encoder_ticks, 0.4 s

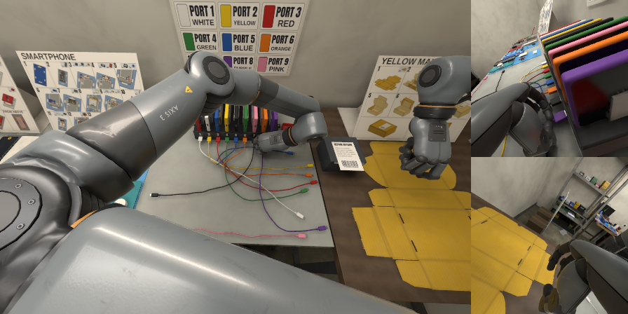R joints 107 68 -128 80 -59 99 5, 481 -348 167, 3 -8 -100, -98 -21 -1, 13, tips 17 26 108, 26 67 109, 6 44 75, -13 40 67. L joints 89 12 -109 55 -90 96 -1, 538 44 11, 27 15 -95, 40 -91 -3, 0, tips 17 -38 108, 24 -50 109, 6 -44 66, -13 -41 59. Torso joints 636. Base. Head 18 58. Camera 113 21 577, 51 17 -84, 31 -95 0
3262,2824,590,2954,1378,3175,2100,13,17,26,108,26,67,109,6,44,75,-13,40,67,3064,2181,805,2674,1023,3143,2040,0,17,-38,108,24,-50,109,6,-44,66,-13,-41,59,636,0,0,2048,2255,2703

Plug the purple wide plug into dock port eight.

3256,2816,591,2942,1381,3176,2095,13,17,26,107,26,67,109,6,44,75,-13,40,67,3059,2174,802,2640,1018,3139,2015,0,18,-47,103,23,-41,103,6,-45,64,-13,-42,57,636,0,0,2048,2256,2703
